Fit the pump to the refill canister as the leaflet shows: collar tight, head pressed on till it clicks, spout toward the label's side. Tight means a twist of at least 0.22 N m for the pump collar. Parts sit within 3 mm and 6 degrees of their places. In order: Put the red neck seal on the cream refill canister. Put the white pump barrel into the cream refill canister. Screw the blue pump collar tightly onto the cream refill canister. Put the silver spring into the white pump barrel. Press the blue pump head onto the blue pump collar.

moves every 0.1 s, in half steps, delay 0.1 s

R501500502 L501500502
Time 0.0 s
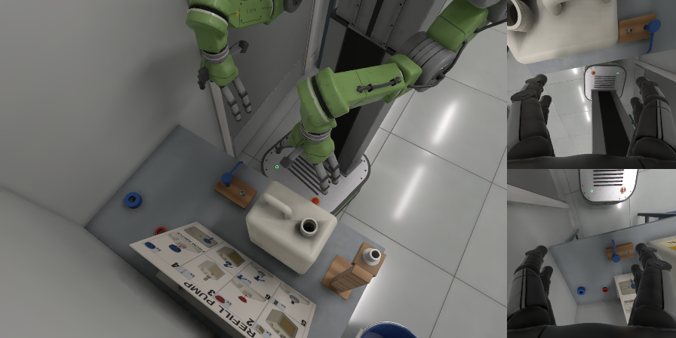C564 R476666386500600500568500427126t518426647i518574647m482574647r482426647e517631444 L527666334500600500432500573126t518574647i518426647m482426647r482574647e587628374

B500500503
B500499511
B501497522
B502495534
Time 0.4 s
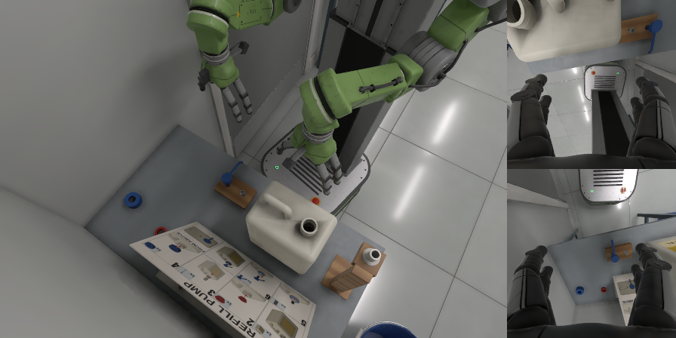C564 R477666384500600500570500428126t518426647i518574647m482574647r482426647e517631444 L529666333500600500430500572126t518574647i518426647m482426647r482574647e588628375

B502494544
B503493553
B503492562
B503491568
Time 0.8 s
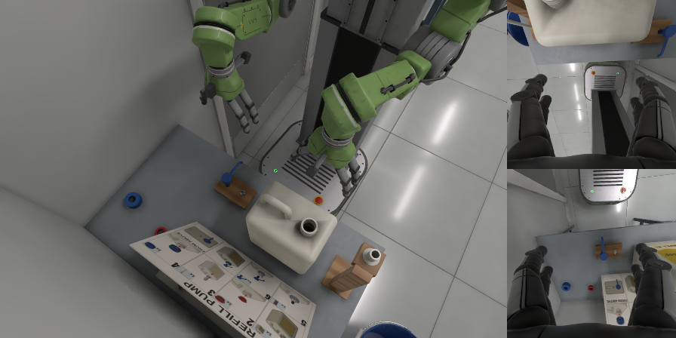C564 R481666371500600500581500441126t518426647i518574647m482574647r482426647e511631437 L540666330500600500420500559126t518574647i518426647m482426647r482574647e593628380

B504490574
B504490578
B504490580
B504490580
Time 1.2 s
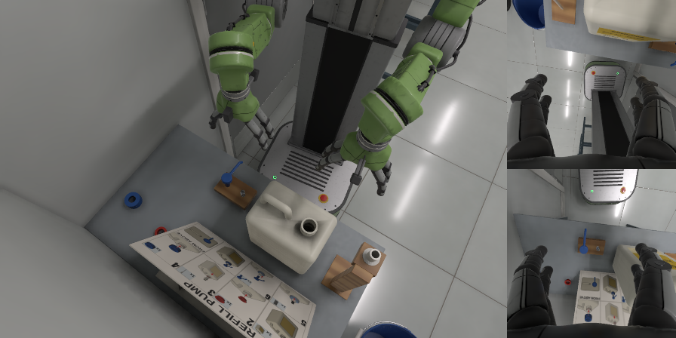C564 R491666355500600500592500461126t518426647i518574647m482574647r482426647e505631426 L558666328500600500408500540126t518574647i518426647m482426647r482574647e597628389

B504490579
B504490577
B504490572
B503491565
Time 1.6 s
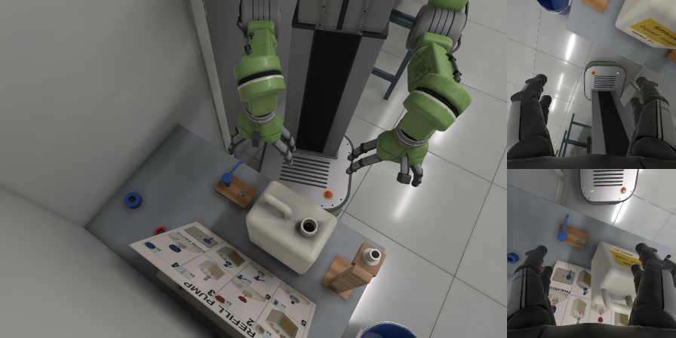C564 R502666343500600500598500480126t518426647i518574647m482574647r482426647e502631416 L574666330500600500402500520126t518574647i518426647m482426647r482574647e599628397

B503493558
B503494549
B502495540
R502498500 B501496529
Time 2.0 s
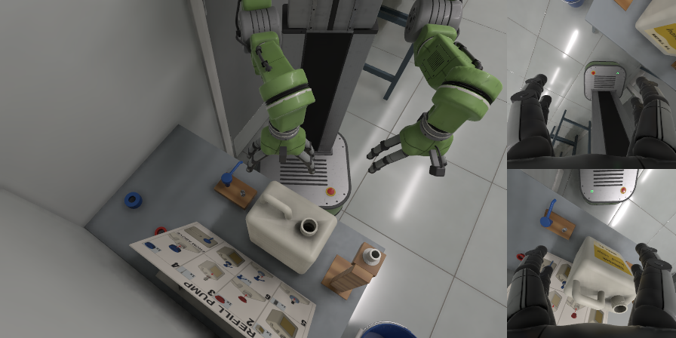C564 R513666335500600500600500496126t518426647i518574647m482574647r482426647e501631406 L585666334500600500400500504126t518574647i518426647m482426647r482574647e600628404

B501498518
hold
hold
R500498500 L500498500500496500500t500499500i500501500m500501500r500499500 B500500500
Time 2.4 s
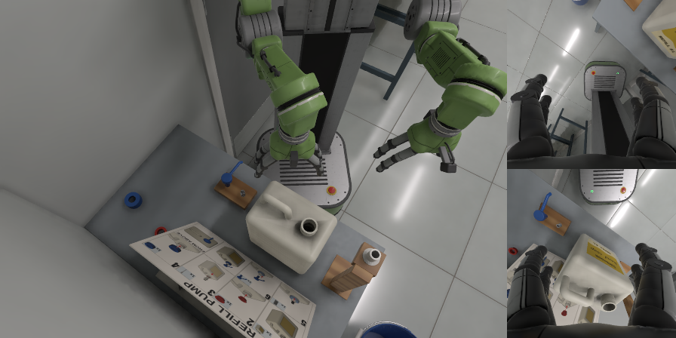C564 R516666333500600500600500501126t518426647i518574647m482574647r482426647e501631403 L589666335500600500400500500126t518574647i518426647m482426647r482574647e600628407

R501492490500496500500t500506500i500494500m500494500r500506500 L499494491497480501500t500494500i500506500m500506500r500494500
R501484477500492500500t500512500i500489500m500489500r500511500 L496490478497460503500t500488500i500512500m500512500r500488500
R498474458500486500500t500511500i500489500m500489500r500511500e503492482 L495486469496444505500t500489500i500512500m500512500r500488500e496500474
R492464437500480500500t500509499i500489499m500489499r500511499 L492484464494438506500t500491500i500511500m500511500r500489500
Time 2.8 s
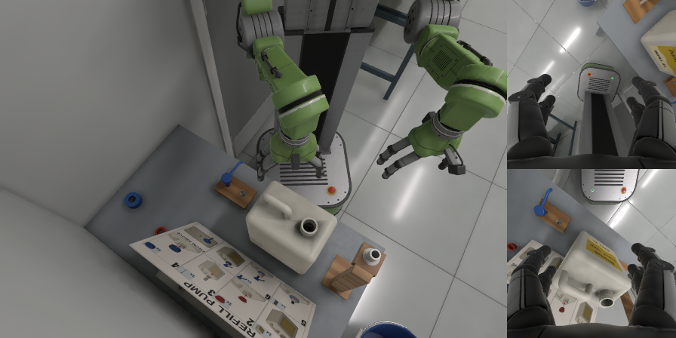C564 R517664329500600500600500505114t518435647i518565647m482565647r482435647e502629400 L588665332498600499402498479114t518565647i518435647m482435647r482565647e600629405

R476458423500474500500t500506500i500489500m500489500r500511500 L492482464494436506500t500494500i500511500m500511500r500489500
R455458423500470500500t500505500i500489500m500489500r500511500 L492484464494434506500t500495500i500511500m500511500r500489500
R430470436498470499500t500505500i500488500m500488500r500512500 L492482464494434506500t500495500i500511500m500511500r500489500
R411482456498470499500t500507500i500489500m500489500r500511500 L492482464494434506500t500493500i500511500m500511500r500489500
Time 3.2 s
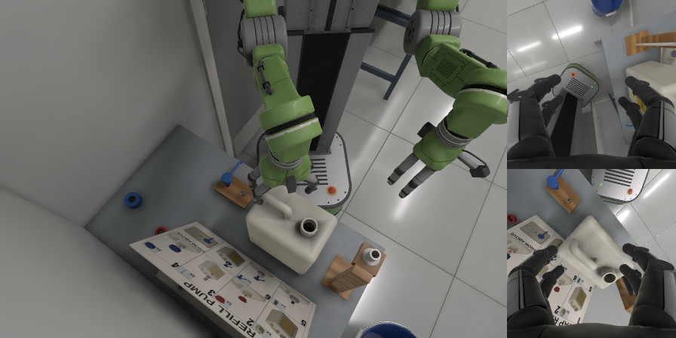C564 R510656314500600501597499524093t518443647i518552647m482552647r482448647e503621387 L587661323496600493423492436093t518557647i518448647m482448647r482552647e599630398

R399496475497470501500t500508500i500489500m500489500r500511500 L492482466494434505500t500492500i500511500m500511500r500489500
R394504490497470501500t500509500i500488500m500488500r500512500 L491482468494434505500t500491500i500512500m500512500r500488500
R393514502497470501500t500509500i500488500m500488500r500512500e475510494 L494482467494434506500t500491500i500512500m500512500r500488500
R394520511497470501500t500509500i500489500m500489500r500511500 L494482465494436506500t500491500i500512500m500512500r500488500
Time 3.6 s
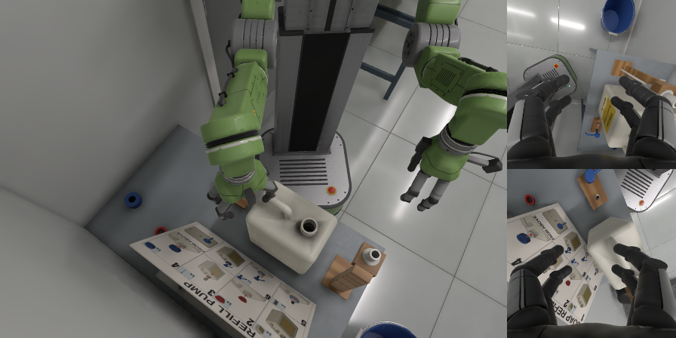C564 R488655309501600500589499545070t518453647i518539647m482539647r482461647e499618381 L585658315496599487463487408070t518547647i518461647m482461647r482539647e598633391

R398526519499470502500t500509500i500495500m500495500r500505500 L494484465495436511500t500492500i500505500m500505500r500495500
R400528526499470502500t500510500i500496500m500496500r500504500 L494482465495436515500t500490500i500505500m500505500r500495500
R404534533499470502500t500503500i500495499m500495499r500505499 L494484465495436517500t500488500
R407536536499470502500t500512497i500479494m500479494r500521494 L494484467495436517500t500496499i500508498m500508498r500492498
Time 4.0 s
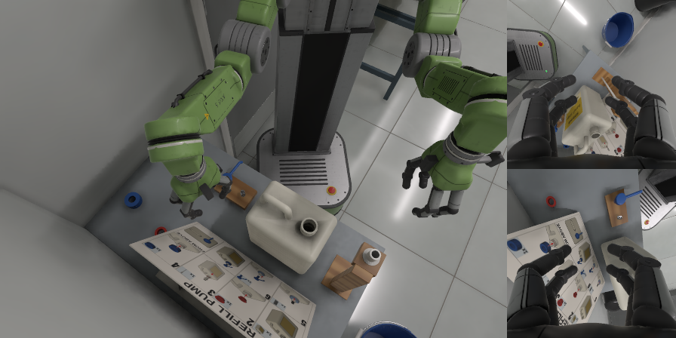C564 R466661313501600500577499564051t518465647i518531647m482531647r482469647e493620382 L583654307495598482511483402050t518535647i518470647m482470647r482530647e597633384

R408542539499470502500t500504500i500499500m500499500r500501500 L494482467494436519500t500487496i500523493m500523493r500477493
R411546537499470502500t500509498i500493498m500493498r500507498 L494482467494436519500t500497499i500503499m500503499r500497499
R416554528499470502500t500499502i500511503m500511503r500489503 L494482465495436517500t500487498i500511497m500511497r500489497
R419564517499470502500t500499501 L494484465495436517500t500503502i500488503m500488503r500512503
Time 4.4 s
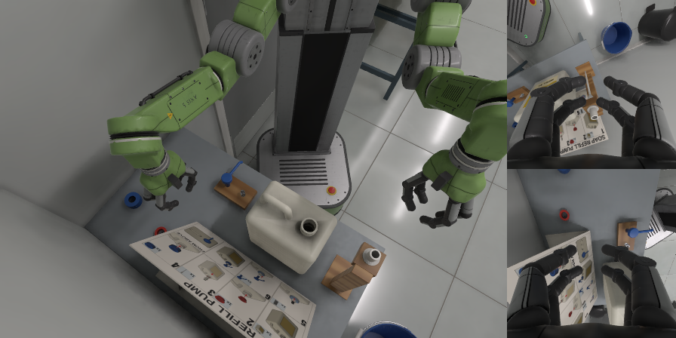C564 R447671321501600500561499579034t518472645i518522645m482522645r482478645e489623384 L581651299492597476557484419027t518525645i518482644m482482644r482518644e596636377

R427574505499470502500 L494484465495436517500
R435580493499470502500 L494484467495438517500i500489503m500489503r500511503
R446584479499470502500i500501500m500501500r500499500 L495484469495442515500
R457584470497472501500 L495486475496452513500
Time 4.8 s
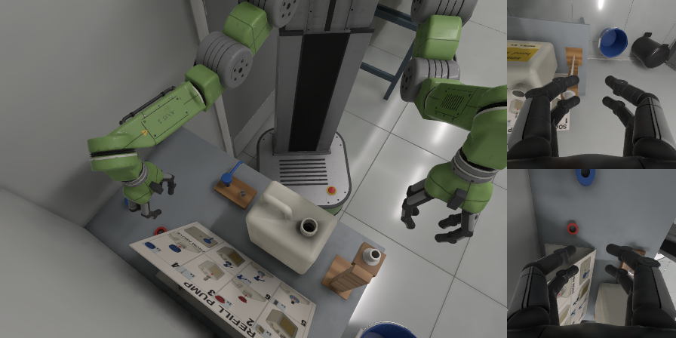C564 R432687321501600501542499591044t518470647i518530647m482530647r482470647e481627380 L580648291493595469588492454038t518527647i518473646m482473646r482527646e594638370

R470572468497476503500 L498490487498472508500
R482560471497480503500 Le504470522
R489548474497482503500
R493540475497484501500 Le504472526
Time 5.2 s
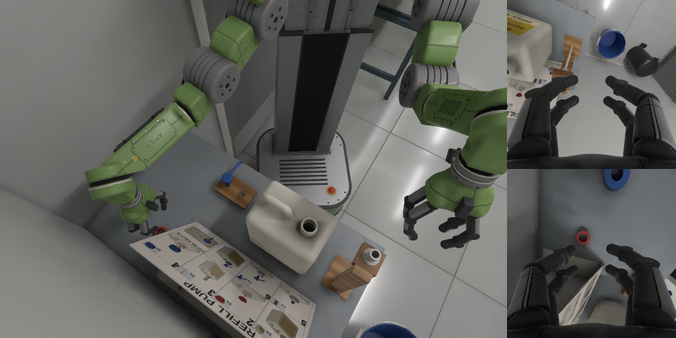C564 R425704313501600501524499597044t518470647i518530647m482530647r482470647e474630371 L579646288494594467595495470040t518528647i518472647m482472647r482528647e593638367

R496532480497488501500
R498526485497492501500
R500514492499496502500 Le504470526
Le504470526
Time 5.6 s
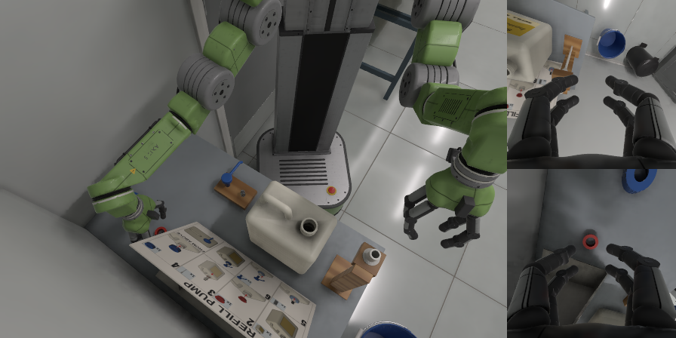C564 R423709310501600500517500599044t518470647i518530647m482530647r482470647e471630368 L579646288494594467595495470040t518528647i518472647m482472647r482528647e593638367

hold
hold
Le504470526
Le504470526
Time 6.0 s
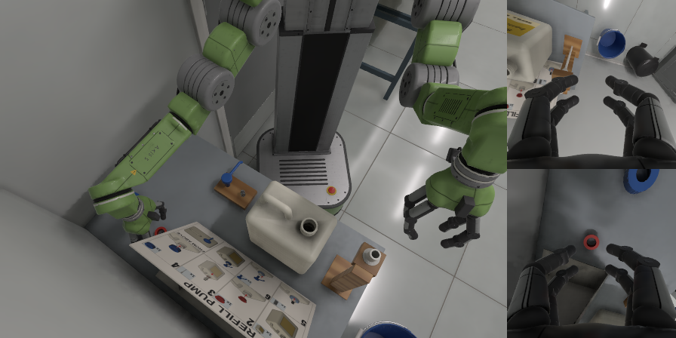C564 R423709310500600500517500599044t518470647i518530647m482530647r482470647e471630368 L579646288494594467595495470040t518528647i518472647m482472647r482528647e593638367

R503498503 L503498503
Le506468529
Le506470527
R502496501 L503498503
hold
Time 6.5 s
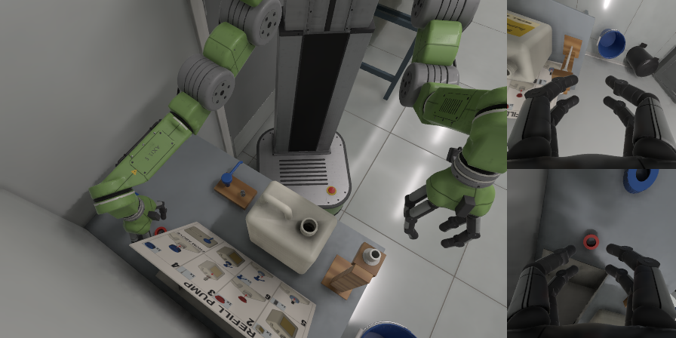C564 R424709310500600500517500599044t518470647i518530647m482530647r482470647e472630368 L579646289494594467595495470040t518528647i518472647m482472647r482528647e593638367

R501500503t500503500i500497500m500497500r500503500
R501510503t500504499i500494499m500494499r500507499
R499524504t500515496i500479494m500479494r500521494
R497544503t500503499i500496499m500496499r500504499
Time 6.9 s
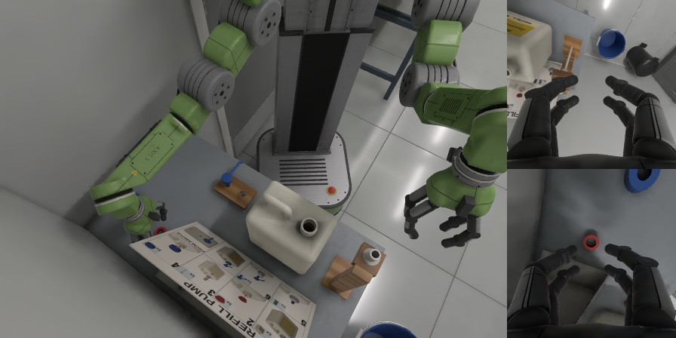C564 R424711310500600500517500599037t518473646i518526646m482526646r482474646e471631368 L579646289494594467595495470040t518528647i518472647m482472647r482528647e593638367

R497558503t500512497i500484495m500484495r500516495
R499556504497500501500t500494502i500509503m500509503r500491503
R501548504
R501534503
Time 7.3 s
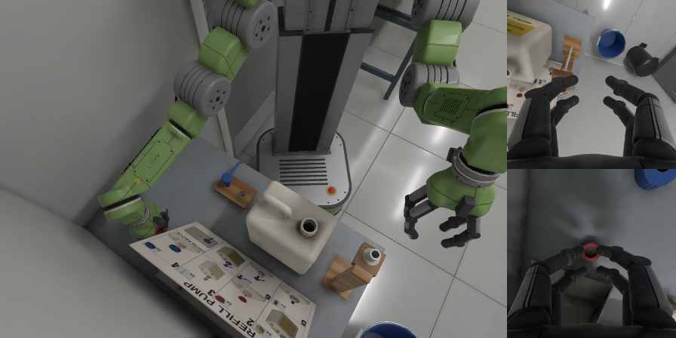C564 R423723310500600500517500599022t518480645i518517645m482517645r482483645e469632366 L579646288494594467595495470040t518528647i518472647m482472647r482528647e593638367

R501522503
R501510503
R502502501
hold
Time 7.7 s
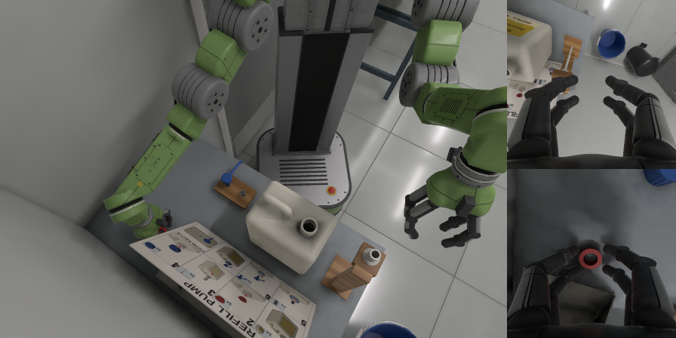C564 R423728310500600500517500599035t518475646i518525647m482525647r482475647e468633365 L579646289494594467595495470040t518528647i518472647m482472647r482528647e593638367

hold
Rt500502500i500497500m500497500r500503500
Rt500508500i500491500m500491500r500505500
Rt500510500i500493500m500493500r500505500
Rt500504500i500495500m500495500r500505500
Rt500504500i500496500m500496500r500505500
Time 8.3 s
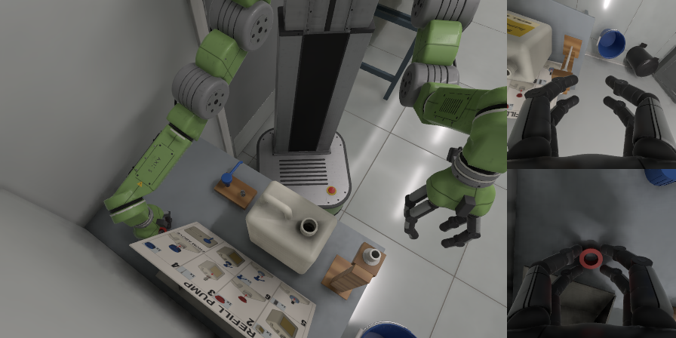C564 R423728310500600500517500599022t518481646i518519647m482519647r482479647e468633365 L579646289494594467595495470040t518528647i518472647m482472647r482528647e593638367

Rr500505500
Rt500504499i500495498m500495498r500504498
Rm500495498r500503498
Ri500496498
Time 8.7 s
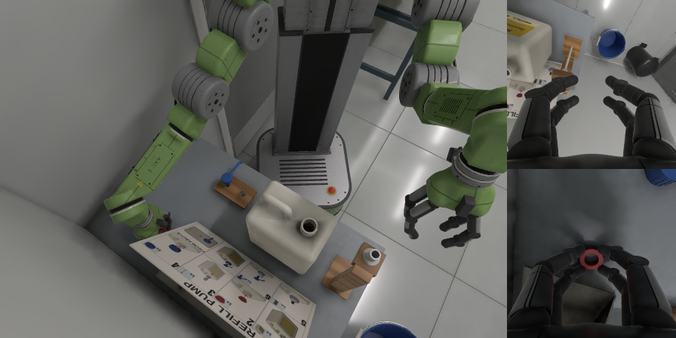C564 R423727310500600500517500599016t518484646i518516646m482516646r482483646e468633365 L579646289494594467595495470040t518528647i518472647m482472647r482528647e593638367

Rm500497499
hold
hold
R501486503
R501470503
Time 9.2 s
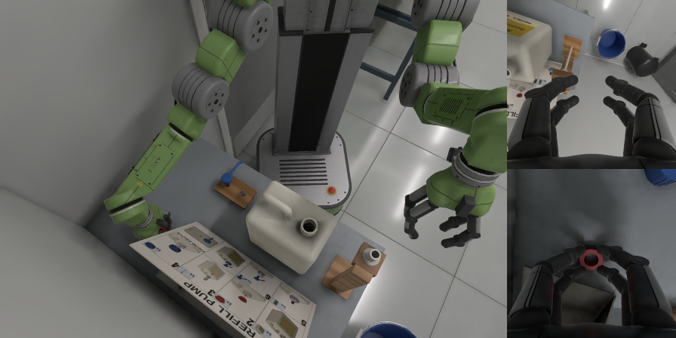C564 R423727310500600500517500599016t519484646i518516646m482516646r482483646e468633365 L579646289494594467595495470040t518528647i518472647m482472647r482528647e593638367

R501448503
R501428503
R501408503
R502396501
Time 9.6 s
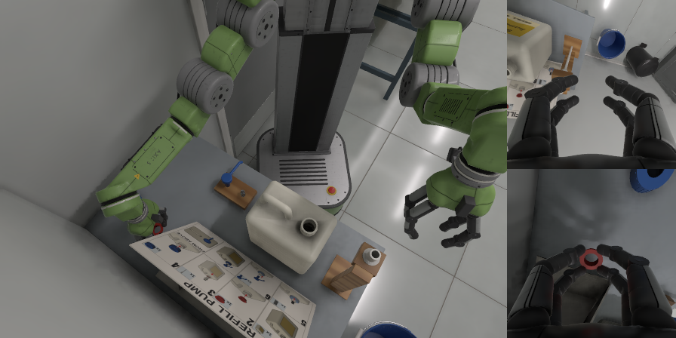C564 R423712310499600499517501599016t519484646i518516646m482516646r482483646e471632369 L579646289494594467595495470040t518528647i518472647m482472647r482528647e593638367

R502392501503498499500
R502392501
R504390501501498498500
R508390500
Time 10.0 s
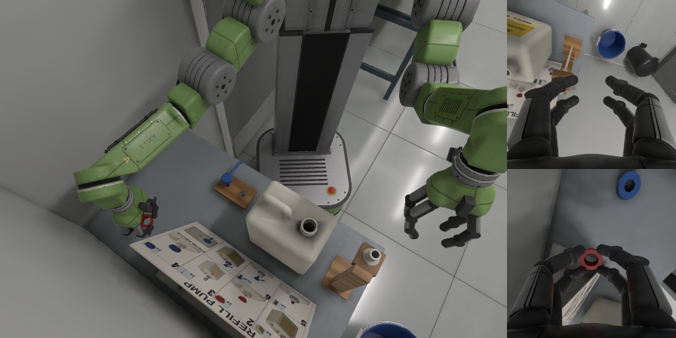C564 R423693310499600499516501599015t519484646i518516646m482516646r482483646e473628370 L579646289494594467595495470040t518528647i518472647m482472647r482528647e593638367

R519392500503498499500e506454495
R532396497
R551408497502498501500
R571422495
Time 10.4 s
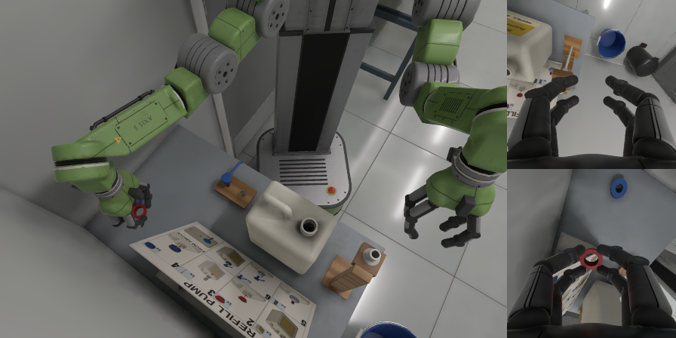C564 R427670309499600499515501599015t519484646i518516646m482516646r482483646e474619370 L579646289494594467595495470040t518528647i518472647m482472647r482528647e593638367

R588438492501498498500
R599456491
R605474493503498499500
R607486491503498499500
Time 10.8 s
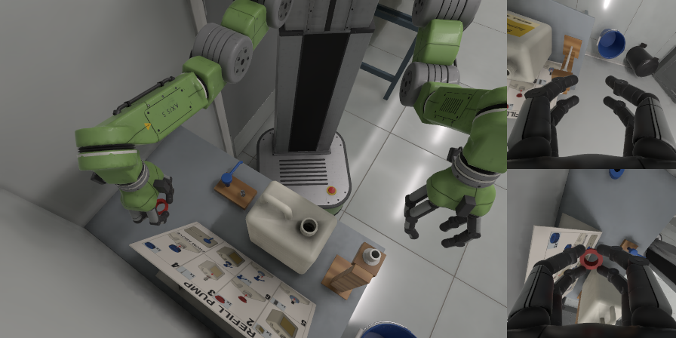C564 R449659307499600499514501599015t519484646i518516646m482516646r482483646e485615374 L580646289494594467595495470040t518528647i518472647m482472647r482528647e593638367

R608494489
R610498490501498498500e534518504
R609498492e533522502
R609496492501498498500
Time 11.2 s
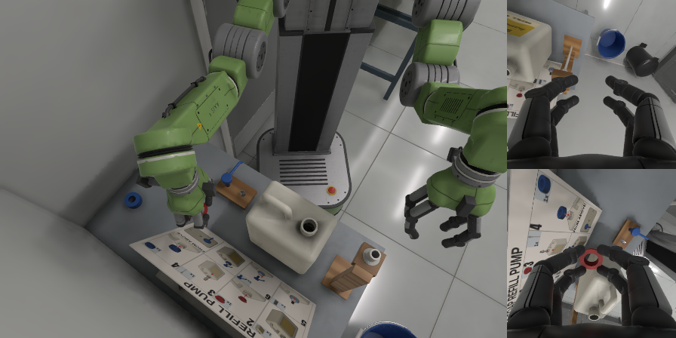C564 R472658304499600499512501599015t519484646i518516646m482516646r482483646e493618376 L580647289494594467595495470040t518528647i518472647m482472647r482528647e593638367

R609494492
R607494491
R607492491501498498500
R607490491
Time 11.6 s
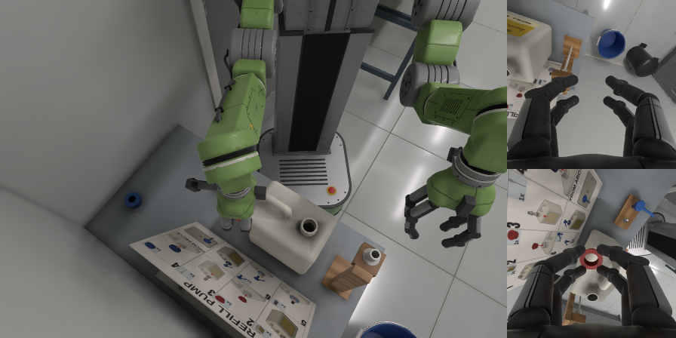C564 R495657302499600500511500599015t519484646i518516646m482516646r482483646e499619375 L580646289494594467595495470040t518528647i518472647m482472647r482528647e593638367

R608488489t500503499i500498500r500501500
R605488491
R595488492
R579488495
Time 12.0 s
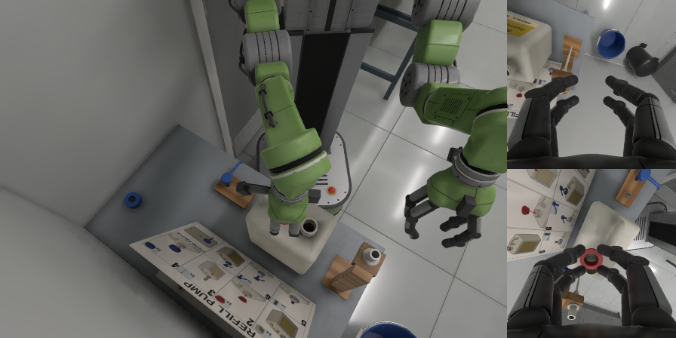C564 R517654299499600500511500599016t519484646i518516646m482516646r482483646e506617371 L580646289494594467595495470040t518528647i518472647m482472647r482528647e593638367

R557490497
R536494499500498500500
R516496501
R504496501499500497500
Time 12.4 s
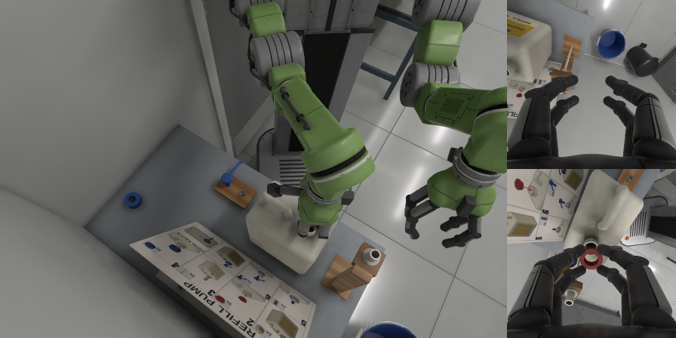C564 R526653298499600500510500599016t519484646i518516646m482516646r482483646e509616369 L580646289494594467595495470040t518528647i518472647m482472647r482528647e593638367

hold
hold
hold
hold
R499500504
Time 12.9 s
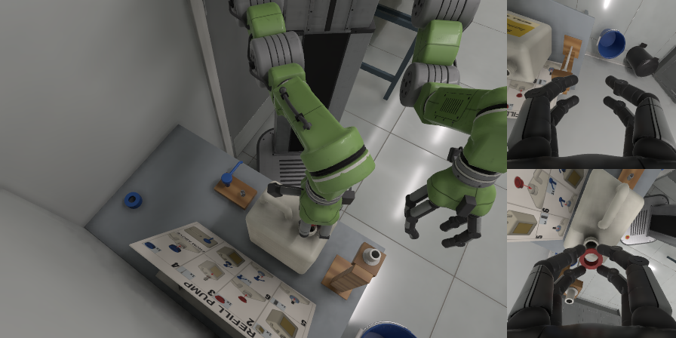C564 R525653298500600500510500599016t519484646i518516646m482516646r482483646e509617369 L580646289494594467595495470040t518528647i518472647m482472647r482528647e593638367

hold
hold
hold
R499510502494500500500e498510508
R501524503488500498500
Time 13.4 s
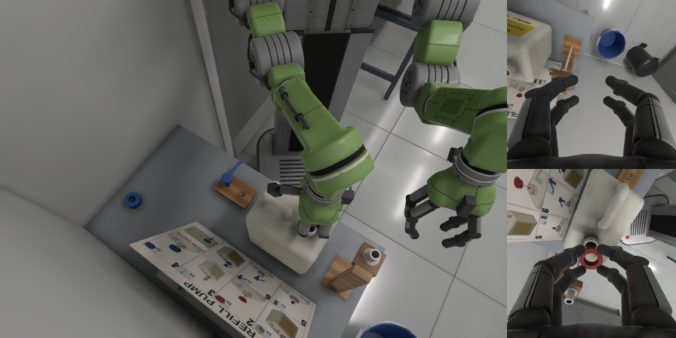C564 R525653298500600500510500599016t519484646i518516646m482516646r482483646e509617369 L580646289494594467595495470040t518528647i518472647m482472647r482528647e593638367

R503538505482500497500
R503544505476500495500e491560541
R502540507478500495500
R503528505484500497500
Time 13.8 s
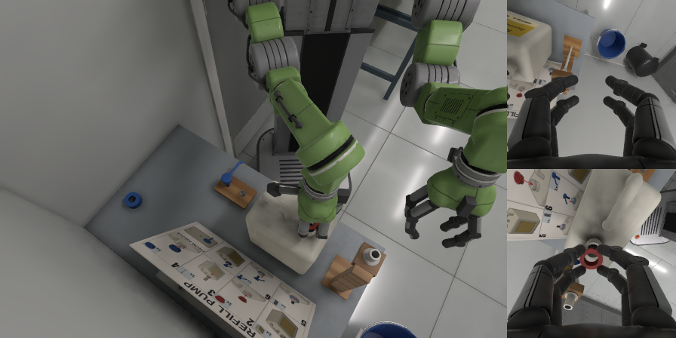C564 R526662298502599486511514598016t519484646i518516646m482516646r482483646e507629378 L580646289494594467595495470040t518528647i518472647m482472647r482528647e593638367

R503516503
R501508503496500499500
R498504506i501497499r500502500
R498502508500500500500
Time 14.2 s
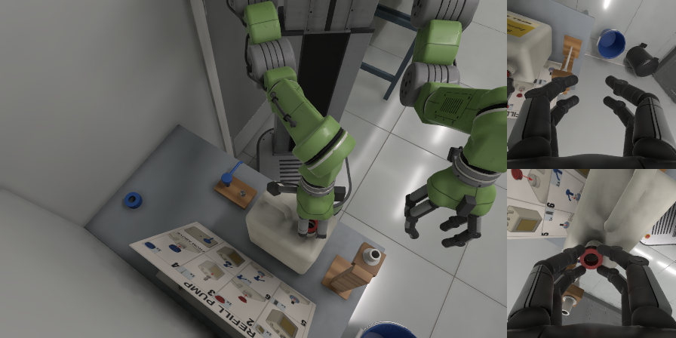C564 R526665298503598480511519598016t519484646i518516646m482516646r482483646e507632380 L580646289494594467595495470040t518528647i518472647m482472647r482528647e593638367

R499500504508500502500
R502500501515500505500
R501502496520500504500
R502502494522500505500
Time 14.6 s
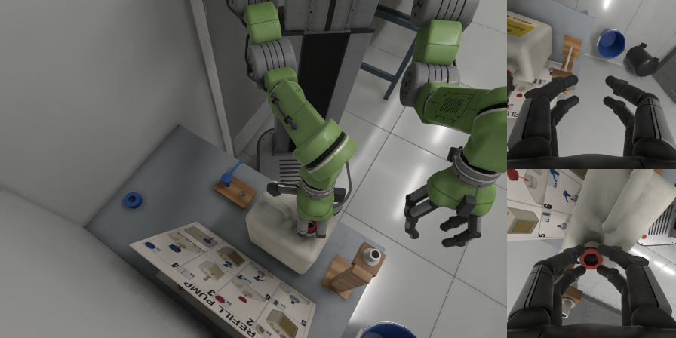C564 R526665299501599487510513599015t519484646i518515646m482516646r482483646e508628376 L580646289494594467595495470040t518528647i518472647m482472647r482528647e593638367

R501500498513500504500
hold
hold
hold
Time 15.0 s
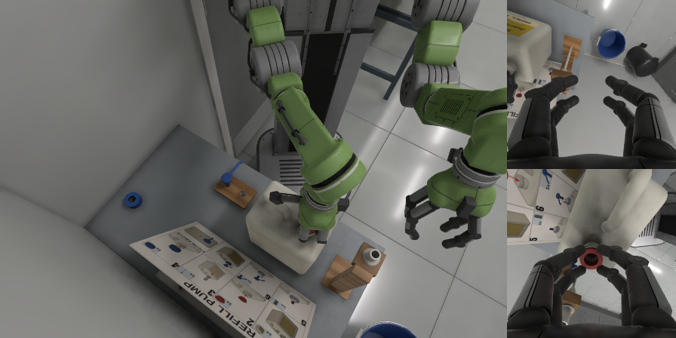C564 R526666298500600495510505599015t519484646i518515646m482516646r482483646e509626373 L580647288494594467595495470040t518528647i518472647m482472647r482528647e593638367

hold
R500504500
R500508500
R499506502i500496499m500496499r500504499
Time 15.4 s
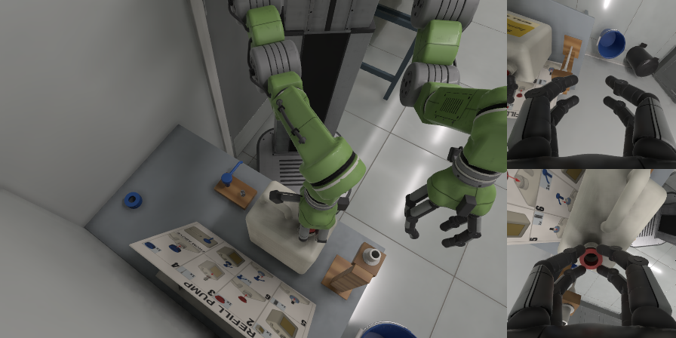C564 R526666298500600495510505599014t519485646i518515646m482515646r482483646e509626373 L580646289494594467595495470040t518528647i518472647m482472647r482528647e593638367

Rt500501500
Rt500501500
hold
Rr500503499
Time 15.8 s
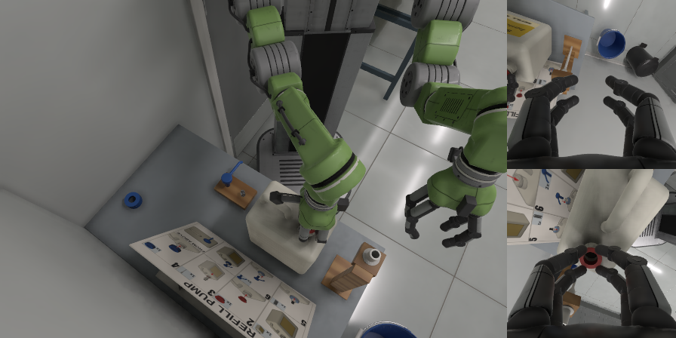C564 R526667298500600495510505599010t519487646i518513646m482514646r482484646e509626373 L580646289494594467595495470040t518528647i518472647m482472647r482528647e593638367

Rt500495501i500504501m500503501r500498500
Rt500485501i500515501m500514501r500488500
Rt500479501i500522501m500521501r500481501
R499498502t500482500i500519500m500519500r500483500 L497498501497500501500
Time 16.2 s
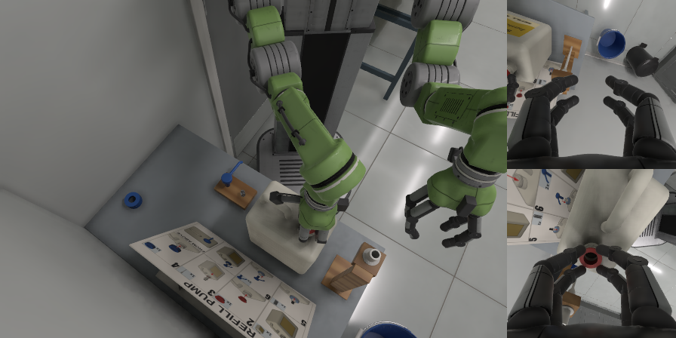C564 R526667298499600495510505599027t519478647i518520646m482520647r482479646e509627373 L580646289494594467595495470040t518528647i518472647m482472647r482528647e593638367

R501484503r500489500 L486498498495502503500
R497470501i500505500 L472496489492506506500e494506498
R480454502500498500500 L448498480487510509500e489506501
R458448506498496499500 L432498470479514512500
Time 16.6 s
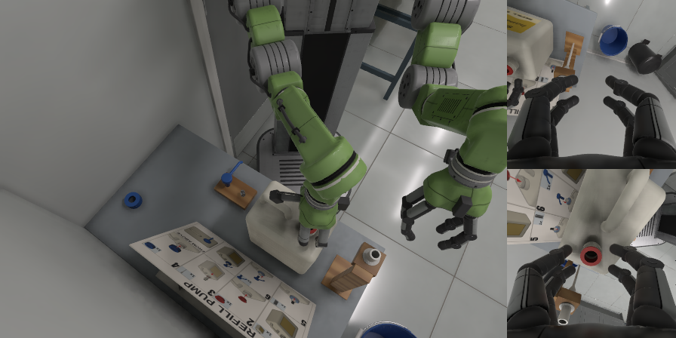C564 R526664298499600495510505599055t519464646i518535646m482535647r482465647e509625373 L577646287491593464595496468040t518528647i518472647m482472647r482528647e593639367

R430458510495488503500 L422498468477516514500
R409472511492482504500 L422496468477516514500
R398480510492478506500 L437496474482512511500
R396484510492478506500e473508519 L459496483487508509500e496504501
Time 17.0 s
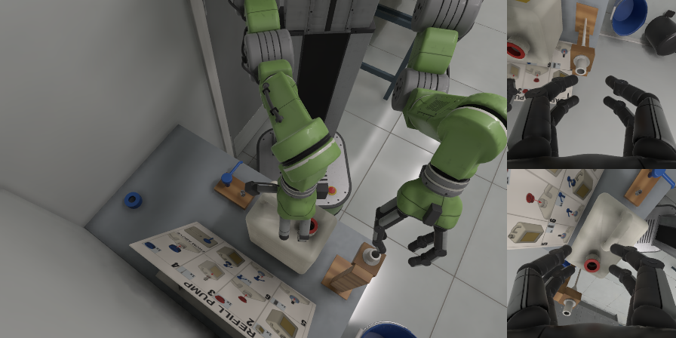C564 R513656299499600491502509600056t519464646i518536647m482536646r482464647e504620377 L561646280479586453591499458040t518528647i518472647m482472647r482528647e589642366

R398488510494482506500e474510515 L481498494492504506500e499506504
R400492511494486506500 L496498501495502503500e499506504
R407492511496488505500 L501498503e499502502
R417494510496488505500 Le501502498
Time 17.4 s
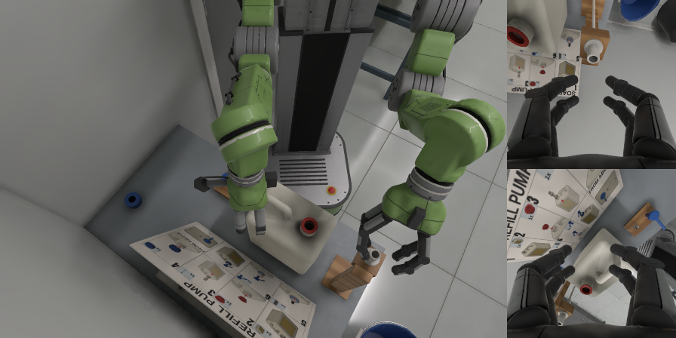C564 R488653302497599485487514598056t519464646i518536647m482536646r482464647e498621382 L555646277474582449589500455040t518528647i518472647m482472647r482528647e588643367

R439498508496492505500
R458500506497496503500
R480498502499498502500e494512494 Le501496498
hold
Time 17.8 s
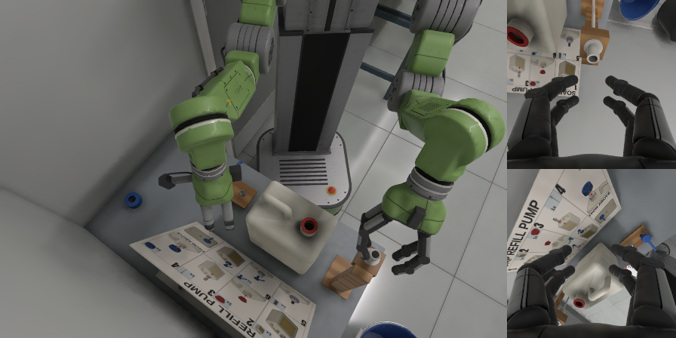C564 R476653303496598483481516597056t519464646i518536647m482536646r482464647e496622382 L555646277474582448589500455040t518528647i518472647m482472647r482528647e588644367

hold
hold
hold
hold
